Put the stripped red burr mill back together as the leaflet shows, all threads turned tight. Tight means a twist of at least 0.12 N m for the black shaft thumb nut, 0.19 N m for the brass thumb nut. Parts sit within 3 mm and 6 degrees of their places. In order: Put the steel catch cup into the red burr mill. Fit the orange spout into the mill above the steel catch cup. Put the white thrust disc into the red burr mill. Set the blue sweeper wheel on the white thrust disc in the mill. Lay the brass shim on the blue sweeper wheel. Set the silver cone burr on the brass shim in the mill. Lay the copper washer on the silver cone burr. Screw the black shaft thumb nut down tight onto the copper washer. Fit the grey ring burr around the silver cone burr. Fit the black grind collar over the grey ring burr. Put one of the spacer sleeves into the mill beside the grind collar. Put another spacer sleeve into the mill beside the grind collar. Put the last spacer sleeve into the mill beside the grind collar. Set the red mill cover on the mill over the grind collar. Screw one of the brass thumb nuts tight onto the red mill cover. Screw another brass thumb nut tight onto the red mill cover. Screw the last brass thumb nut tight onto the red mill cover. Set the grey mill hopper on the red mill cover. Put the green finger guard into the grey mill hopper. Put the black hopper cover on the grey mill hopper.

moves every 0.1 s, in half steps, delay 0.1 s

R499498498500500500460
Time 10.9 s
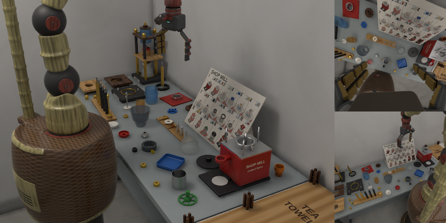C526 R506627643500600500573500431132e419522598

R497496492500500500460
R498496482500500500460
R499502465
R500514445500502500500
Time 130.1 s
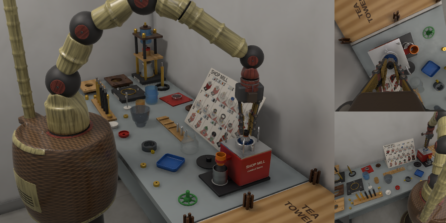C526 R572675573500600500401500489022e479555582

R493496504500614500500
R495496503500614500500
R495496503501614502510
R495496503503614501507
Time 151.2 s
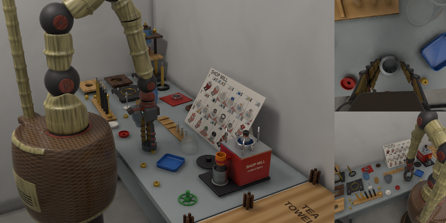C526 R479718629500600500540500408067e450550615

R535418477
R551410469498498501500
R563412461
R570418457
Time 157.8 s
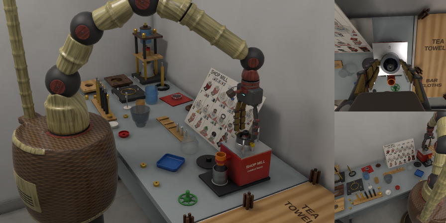C526 R573677574500600500545500411074e480557582

R477454553500498500500
R470468575
R463480593498496501500
R460488600500496500500
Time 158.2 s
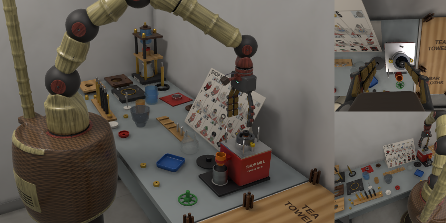C526 R568668586501600500546500411096e475551587

R460494603503494498500
R459496601506494494500
R459498601505492492500
R457500602505492492500
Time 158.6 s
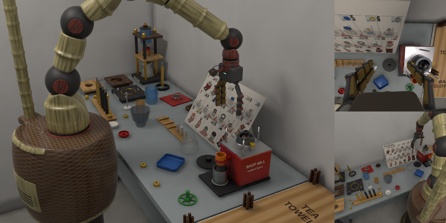C526 R560668608503600501550499413104e468546596

R458502604507492493500
R460506603507492493500
R460506603507492493500
R460506603507492493500
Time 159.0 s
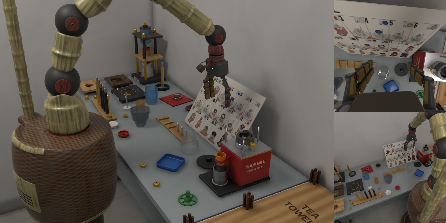C526 R552669630509599505555499417104e461543604

R460506603507492493500
R460508603507492493500
R460510603507492493500
R460508603507492493500
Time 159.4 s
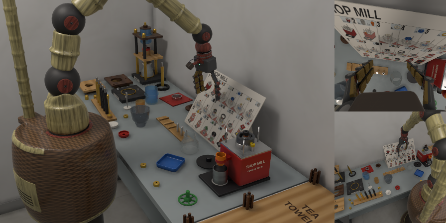C526 R544672652514599509560499420104e456542611

R459508601507492493500
R459510601507490493500
R460512603508490495500
R460512603508492495500
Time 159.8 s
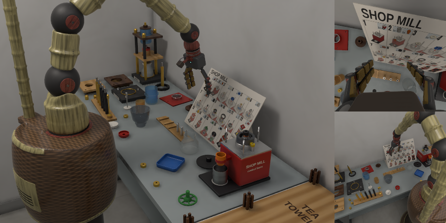C526 R535674674518597514564499424104e452543619

R461512602507492493500
R461512602507492493500
R461512602508492495500
R460514600508492495500
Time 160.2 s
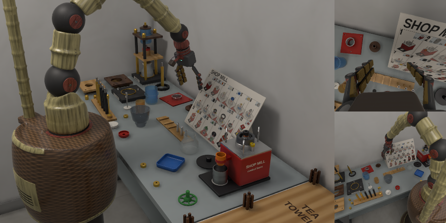C526 R527678696522596520568499427104e449546628

R460514600508490495500
R461514602507490493500
R463512601509492492500
R463514601510492493500
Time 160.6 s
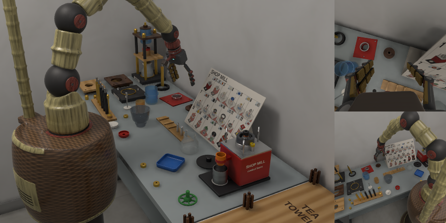C526 R519681718525593525573499431104e447550639

R463514601508492495500
R463516601508492495500
R463516601510492493500
R462516599508492495500
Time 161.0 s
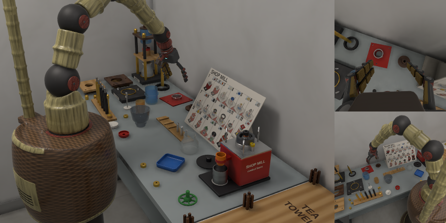C526 R512685738527591531576499435104e445556649

R462514599506490498500
R462516599504490499500
R464518598502492499500
R464518598502492499500
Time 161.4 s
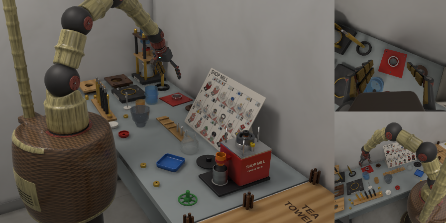C526 R504689759527589536580500440104e442564661

R464516598503492501500
R464516598503494501500
R464518595502496499500
R464520591502496499500
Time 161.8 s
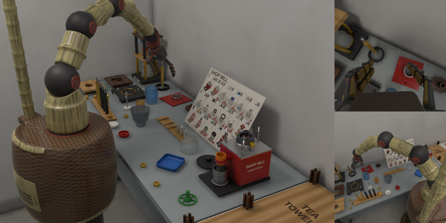C526 R496693781526589537583500444104e440577673

R467520581
R474516567503498501500
R483512544
R492506524
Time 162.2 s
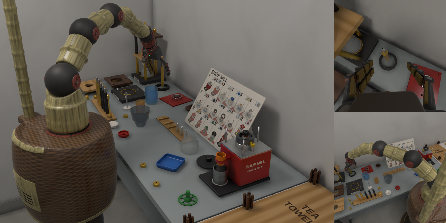C526 R489698799525590537584499445104e437591684

R495500508
hold
hold
hold
